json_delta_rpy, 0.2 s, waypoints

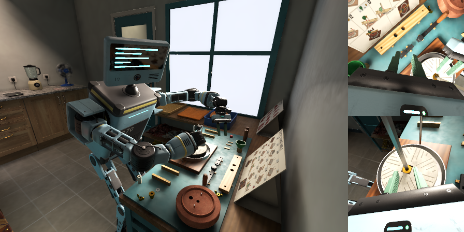R 429 209 117, -40 69 -61, 86 50 0, 38. L 584 294 196, 30 -43 -85, -82 -57 0, 30. Base. Camera 794 -628 651, -49 80 -35, 85 53 1

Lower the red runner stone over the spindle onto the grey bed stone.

{"right": {"position": {"x": 19.4, "y": -33.9, "z": 27.5}, "rotation": {"roll": -1.2, "pitch": -0.5, "yaw": 0.5}}, "left": {"position": {"x": 3.9, "y": -16.6, "z": -3.0}}, "base": {"forward": -0.1, "left": 0.1, "turn_left": 0.0}}
